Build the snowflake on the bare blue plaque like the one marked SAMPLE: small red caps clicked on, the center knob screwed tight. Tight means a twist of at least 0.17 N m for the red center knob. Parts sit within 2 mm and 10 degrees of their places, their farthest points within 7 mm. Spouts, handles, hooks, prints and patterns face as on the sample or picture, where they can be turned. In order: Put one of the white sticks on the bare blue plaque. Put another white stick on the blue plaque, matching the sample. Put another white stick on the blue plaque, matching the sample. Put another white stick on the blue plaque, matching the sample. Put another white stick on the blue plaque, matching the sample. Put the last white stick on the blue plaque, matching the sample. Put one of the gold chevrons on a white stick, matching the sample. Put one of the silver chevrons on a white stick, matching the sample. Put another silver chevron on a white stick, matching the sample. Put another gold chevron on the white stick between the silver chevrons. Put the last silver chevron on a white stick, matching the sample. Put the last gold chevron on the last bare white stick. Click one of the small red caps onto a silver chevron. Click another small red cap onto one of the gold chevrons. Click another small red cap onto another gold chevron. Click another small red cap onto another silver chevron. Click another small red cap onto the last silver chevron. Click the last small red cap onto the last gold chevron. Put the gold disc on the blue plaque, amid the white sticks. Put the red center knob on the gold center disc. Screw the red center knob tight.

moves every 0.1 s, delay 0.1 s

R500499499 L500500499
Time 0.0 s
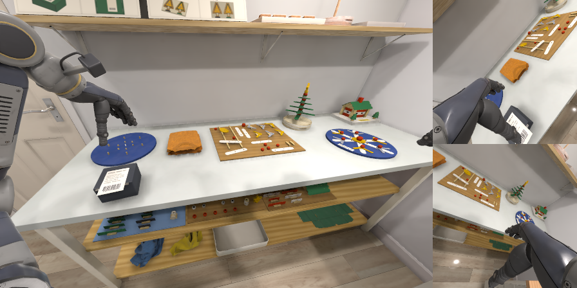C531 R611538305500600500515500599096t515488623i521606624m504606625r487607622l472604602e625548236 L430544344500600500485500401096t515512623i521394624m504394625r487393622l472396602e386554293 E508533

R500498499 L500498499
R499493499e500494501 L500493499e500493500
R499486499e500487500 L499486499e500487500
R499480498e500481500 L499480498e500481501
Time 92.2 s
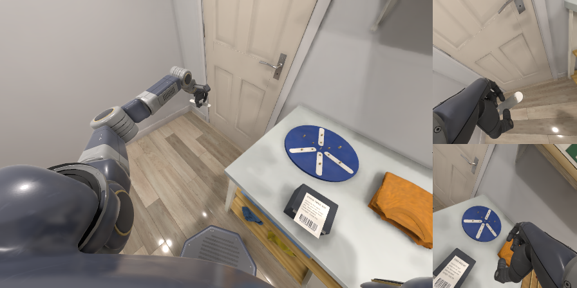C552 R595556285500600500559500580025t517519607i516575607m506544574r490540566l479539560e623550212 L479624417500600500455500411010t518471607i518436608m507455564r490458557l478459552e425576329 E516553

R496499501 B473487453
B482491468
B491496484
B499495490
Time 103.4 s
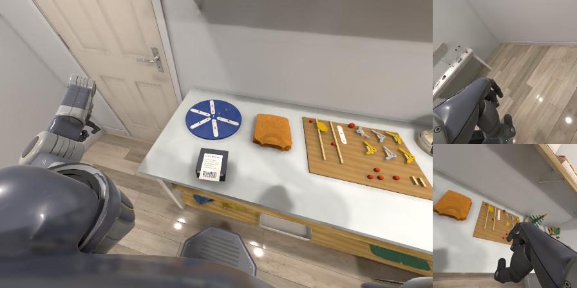C552 R596556285501600499559500581025t517519607i516575607m506544574r490540566l479539560e627550216 L354626358501600499563500578026t517481607i516425608m507457574r490460566l478461559e395577304 E516553

B484459446
B482452437
B480449433
B480451434
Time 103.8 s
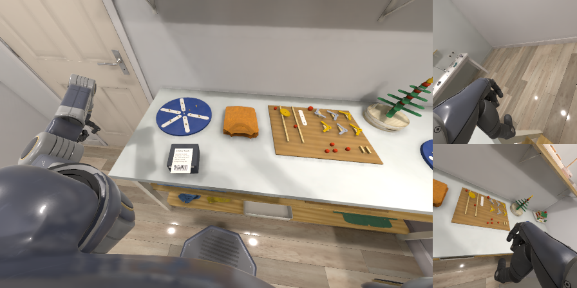C552 R596557285500600500559500580025t517519607i516575607m506544574r490540566l479539560e624550217 L353625358500600500563500578026t517481607i516425608m507457574r490460566l478461559e392577305 E516553

B482455439
B485462449
L497502500 B489472462
B494485478
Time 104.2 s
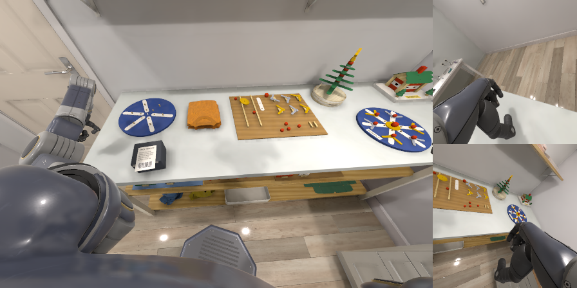C552 R595557285500600500559500581025t517519607i516575607m506544574r490540566l479539560e623550218 L353624359500600500563500578026t517481607i516425608m507457574r490460566l478461559e391577306 E516553

B499494490
B505492487
B511483471
B516472454
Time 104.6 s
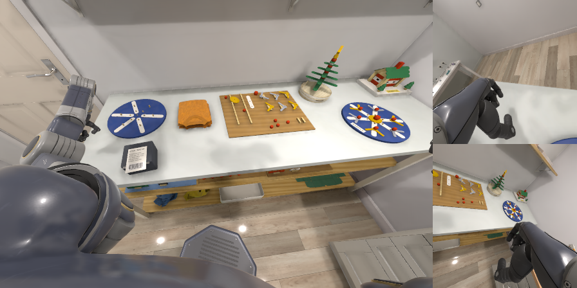C552 R596555285501600500559499581025t517519607i516575607m506544574r490540566l479539560e628550218 L355627359501600500563500578026t517481607i516425608m507457574r490460566l478461559e396577306 E516553

B519464442
B521458435
B522457433
B521459435
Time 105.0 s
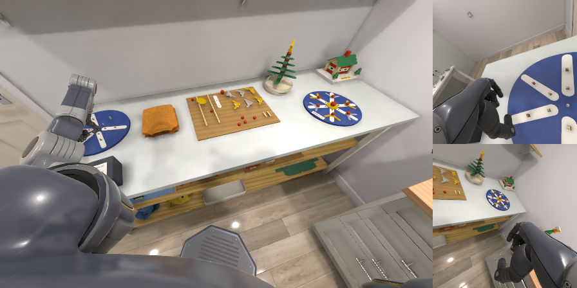C552 R596557285500600500559500580025t517519607i516575607m506544574r490540566l479539560e624550217 L353625359500600500563500578026t517481607i516425608m507457574r490460566l478461559e392577305 E516553

B518464441
B515471451
B511480466
B506490482
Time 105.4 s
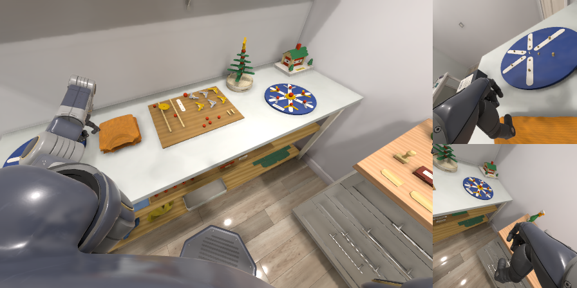C552 R595557285500600500559500581025t517519607i516575607m506544574r490540566l479539560e623550217 L353625358499600500563501578026t517481607i516425608m507457574r490460566l478461559e391577305 E516553

B505497491
B512499484
B523497468
B534495451
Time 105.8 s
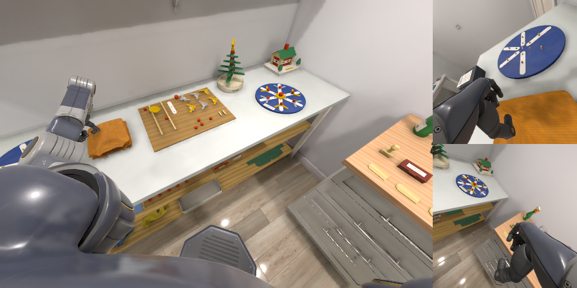C551 R596555286501600501559499580025t517519607i516575607m506544574r490540566l479539560e627550220 L354626359501600500563499578026t517481607i516425608m507457574r490460566l478461559e395577308 E516553

B543492440
B548490434
B549490432
B547491434
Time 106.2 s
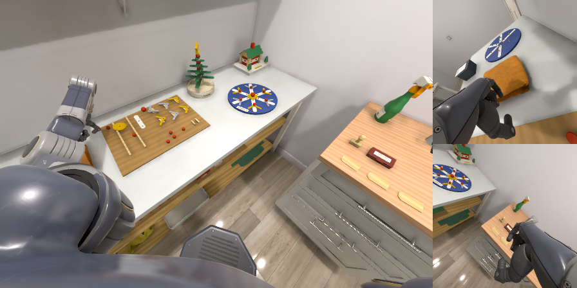C552 R596557285500600500559500580025t517519607i516575607m506544574r490540566l479539560e624550217 L354625359500600499563500578026t517481607i516425608m507457574r490460566l478461559e393577305 E516553

B541493441
B533494452
B524496466
B512498483
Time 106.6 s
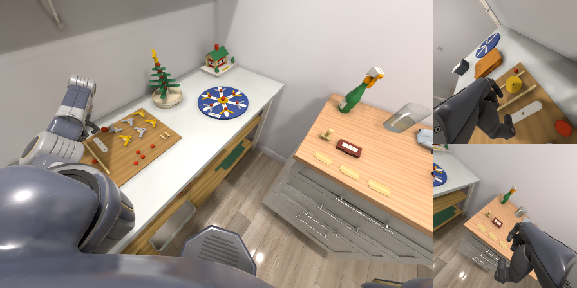C552 R595556284500600500559500581025t517519607i516575607m506544574r490540566l479539560e624550216 L353625358500600499563501578026t517481607i516425608m507457574r490460566l478461559e392577304 E516553

hold
hold
hold
hold
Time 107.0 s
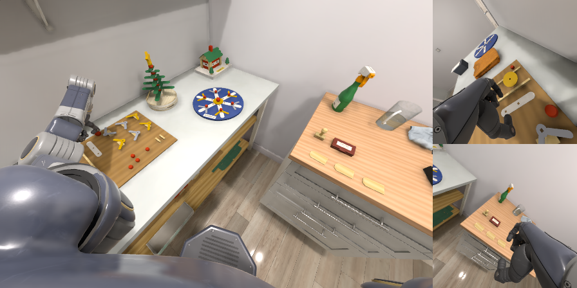C552 R596556285500600500559500580025t517519607i516575607m506544574r490540566l479539560e625550218 L353625359500600500563500578026t517481607i516425608m507457574r490460566l478461559e393577306 E516553

hold
hold
hold
hold
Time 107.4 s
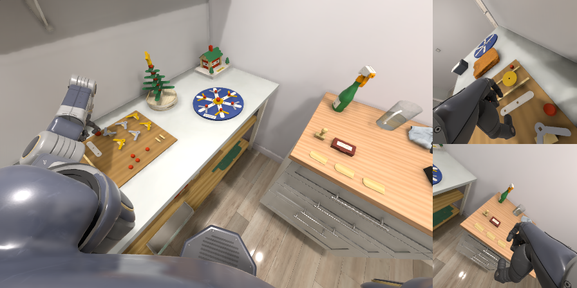C552 R596556285500600500559500581025t517519607i516575607m506544574r490540566l479539560e624550217 L353625359500600500563500578026t517481607i516425608m507457574r490460566l478461559e393577305 E516553

hold
L500500499t500499500i500501500
L501506499
L501514498t500496499i501504499m500500498r500500498l501499499
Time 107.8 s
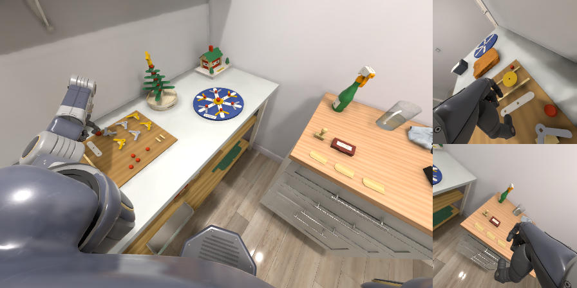C552 R596556285500600500559500581025t517519607i516575607m506544574r490540566l479539560e625550218 L353626359500600500563500578025t517481607i516426608m507457574r490460566l478461559e393577305 E516553

L499526496t499500500i500501500m499500500r501500500l501500500
L498533494t500498499i500503499m500500499r500500499l501500499
L499531495t500499500i500501500m500500501r500500501l500500501
L500523497t500499500i500502500
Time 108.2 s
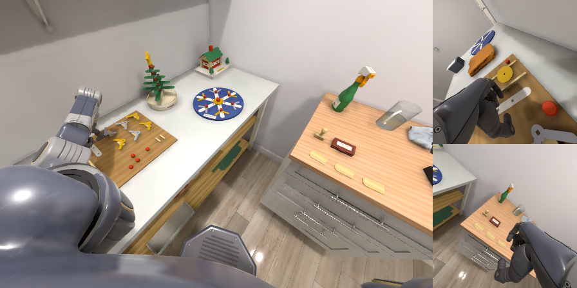C552 R596556285500600500559500581025t517519607i516575607m506544574r490540566l479539560e625550218 L353639357500600499563500578021t516478606i517429607m506457573r490460565l479461559e395583305 E516553

L501514499i500499501
L501507499
L502501501i500499500
L503500503
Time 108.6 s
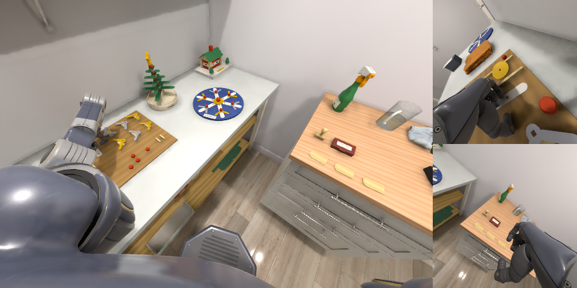C552 R596556285500600500559500581025t517519607i516575607m506544574r490540566l479539560e625550218 L353643357500600500563500578021t516478606i517428607m506457574r490460566l479461560e396585305 E516553

L504500504
L505500505i500500501
L504498503
L501496500
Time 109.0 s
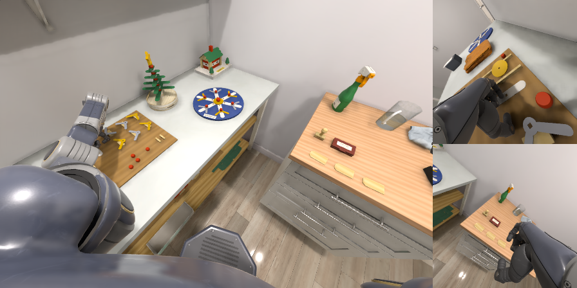C552 R596556285500600500559500581025t517519607i516575607m506544574r490540566l479539560e625550218 L355643359500600500563500578021t516478606i517428608m506457574r490460566l479461560e398584307 E516553

L497495495
L494494491
L494495491
L496497494
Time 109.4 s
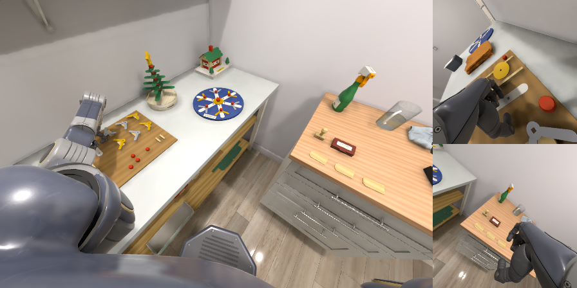C552 R596556285500600500559500581025t517519607i516575607m506544574r490540566l479539560e625550218 L353641357500600500563500578021t516478606i517428608m506457574r490460566l479461560e396584305 E516553

L498498496
hold
hold
hold
hold
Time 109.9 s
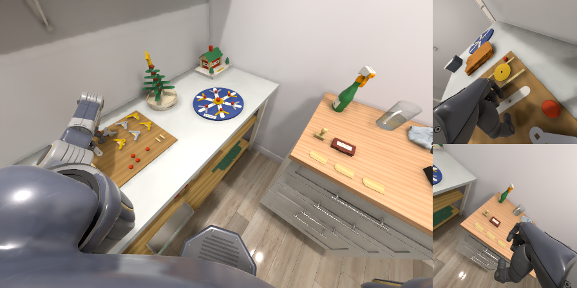C552 R596556285500600500559500581025t517519607i516575607m506544574r490540566l479539560e625550218 L352641356500600500563500578021t516478606i517428608m506457574r490460566l479461560e395584304 E516553

L500499498
L499500497501499500500
L499501497
L499503498
L499504498
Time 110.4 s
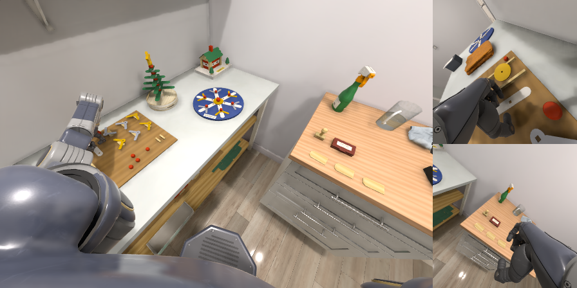C552 R596556285500600500559500581025t517519607i516575607m506544574r490540566l479539560e625550218 L352642356500600500562500578021t516478606i517428608m506457574r490460566l479461560e395585303 E516553

L500504499
L501504499
L501503499
L500502499
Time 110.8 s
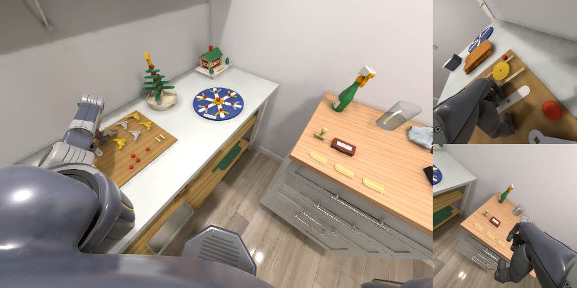C552 R596556285500600500559500581025t517519607i516575607m506544574r490540566l479539560e625550218 L352643356500600500562500578021t516478606i517428608m506457574r490460566l479461560e395586303 E516553

hold
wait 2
Lt501495500i500505500
hold
hold
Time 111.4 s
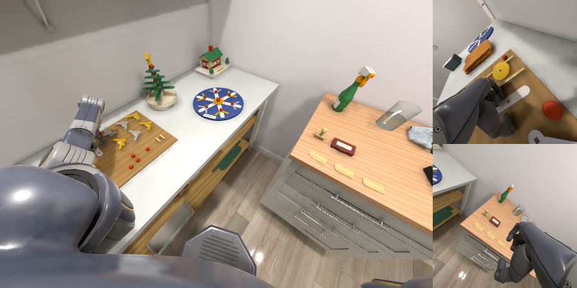C552 R596556285500600500559500581025t517519607i516575607m506544574r490540566l479539560e625550218 L352643356500600500562500578017t517476606i517430607m506457574r490460566l479461560e395586304 E516553

Li501505500
Lt500499500
Lt500498500i500505500
Lt500497500i500504501
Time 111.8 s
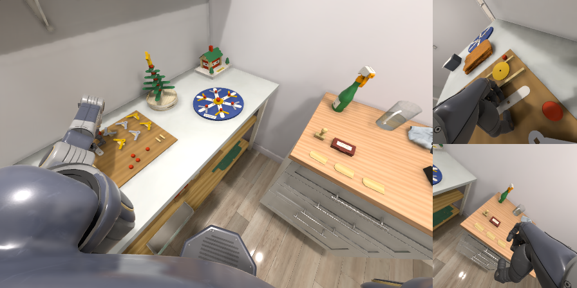C552 R596556285500600500559500581025t517519607i516575607m506544574r490540566l479539560e625550218 L352644356500600500562500578012t517473606i518435607m506457574r490460566l479461560e395586304 E516553

Lt500496500i500504501
Li501505500
Lt500499499i500502499
Lt501497498i501504498m500500497r500500497l500500497
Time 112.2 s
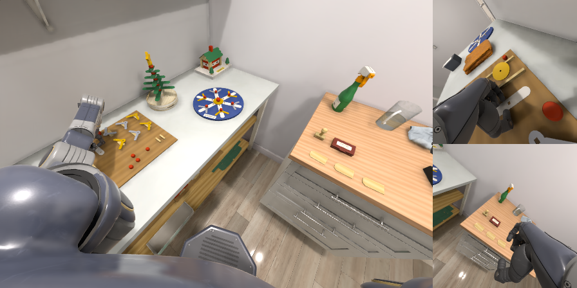C552 R596556285500600500559500581025t517519607i516575607m506544574r490540566l479539560e625550218 L352643356500600500562500578009t517471607i518437608m506457574r490460566l479461560e395586304 E516553

Ll501500497
Lt501496498i501505498m500500497r500500497
Lm500500497r500500497l501499498
Lm500500497l500500498
Lm500500497r500500497l500500498
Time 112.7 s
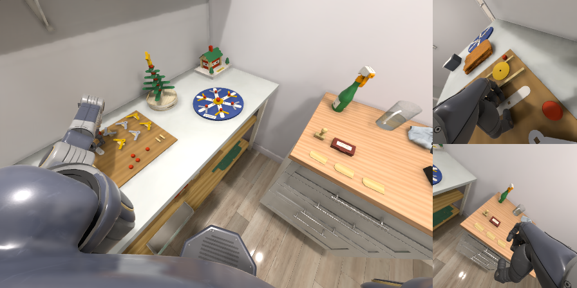C552 R596556285500600500559500581025t517519607i516575607m506544574r490540566l479539560e625550218 L352643356500600500562500578009t518471607i518437608m506457569r490460562l479460556e395586304 E516553

Lm500500497l500500498
L500499499
L500498499m500499498r500499498l500499498
L500494499
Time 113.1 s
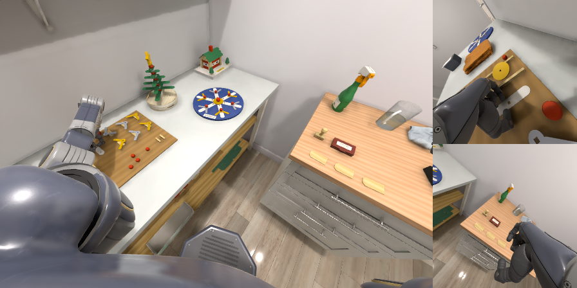C552 R596556285500600500559500581025t517519607i516575607m506544574r490540566l479539560e625550218 L352643356500600500562500578009t518471607i518437608m506456566r490460559l479460554e395586304 E516553

L500489499e496493500
L502485499500501500500t499496498m500500499r499498499
L505483498500503500500
L510483499500506500500
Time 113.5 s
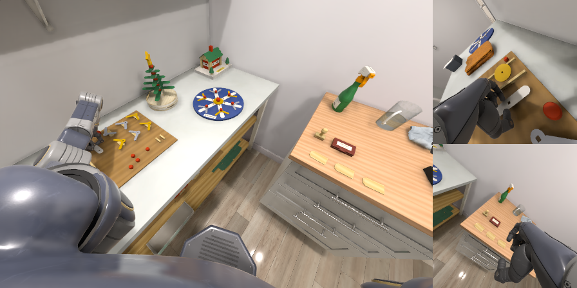C552 R596556285500600500559500581025t517519607i516575607m506544574r490540566l479539560e625550217 L352639356500600500563500578010t518471607i518437608m506456565r490458557l478459552e393584302 E516553

L516484499500511500500
L521484498500515500500
L525484498500517500500
L528485499500518500500
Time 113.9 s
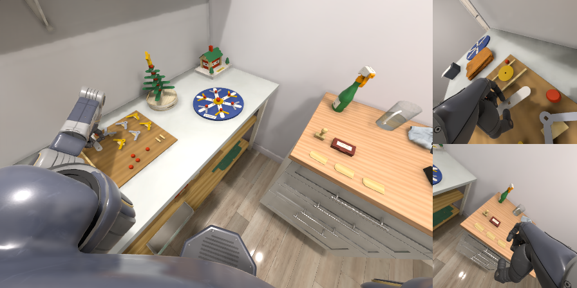C552 R596556285500600500559500581025t517519607i516575607m506544574r490540566l479539560e625550218 L360632356500600501576500565009t517471607i518436608m506456564r490458557l478459552e390586295 E516553

L529488499500519499500e494502486
L528491499500520499500
L527494499500519500500
L528497498500519500500
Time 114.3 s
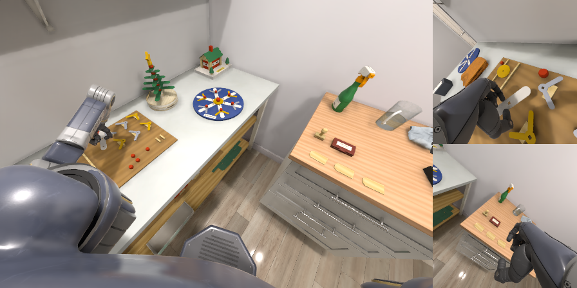C552 R596556285500600500559500581025t517519607i516575607m506544574r490540566l479539560e625550218 L372627355500600501591500540009t517471607i518436608m506456564r490458557l478459552e388588289 E516553

L528499498500519500500
L527499499500519500500e498502492
L527499499500519499500e497500493
L528499499500519499500
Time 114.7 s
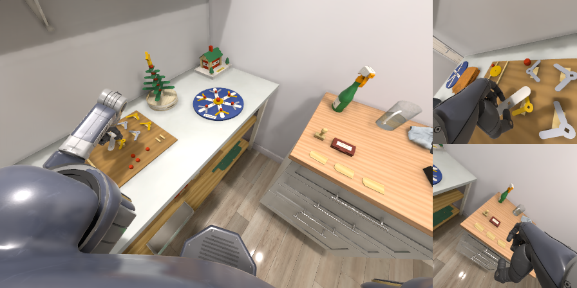C552 R596556285500600500559500581025t517519607i516575607m506544574r490540566l479539560e625550218 L384627355500600500599500513009t517471607i518436608m506456564r490458557l478459552e387589285 E516553

L528500499500519500500
L527500499500519500500
L527499499500519500500
L527499498500518499500e498498496
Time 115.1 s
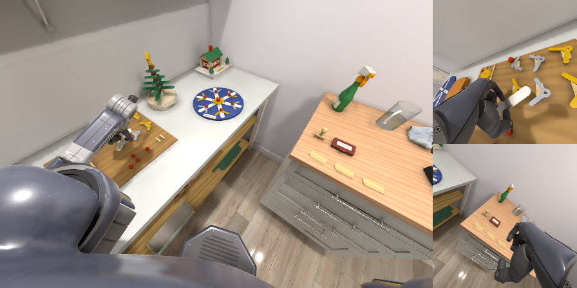C552 R596556285500600500559500581025t517519607i516575607m506544574r490540566l479539560e625550218 L396627355500600500599500484009t517471607i518436608m506456564r490458557l478459552e387590282 E516553

L527500498500519499500
L527499499500519500500
L528499499500519500500
L528500499500519500500
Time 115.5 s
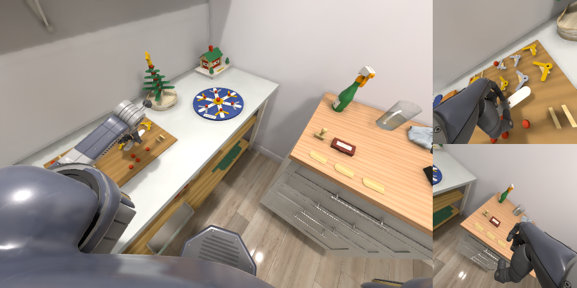C552 R596556285500600500559500581025t517519607i516575607m506544574r490540566l479539560e625550218 L408627355500600500590500456009t517471607i518436608m506456564r490458557l478459552e386590281 E516553

L527500499500519499500e499497500
L527500499500519499500e498495500
L527499499500519500500e498496501
L527499498500519500500e499498502
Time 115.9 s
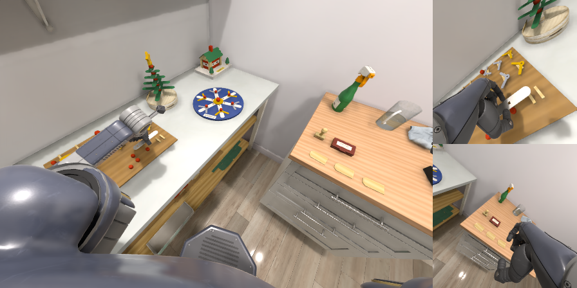C552 R596556285500600500559500581025t517519607i516575607m506544574r490540566l479539560e625550218 L421627355500600500574500432009t517471607i518436608m506456564r490458557l478459552e385589281 E516553

L527499499500519499500e499498502
L527500499500519499500e500498503
L528500499501519500500e500497504
L528499498501519500500
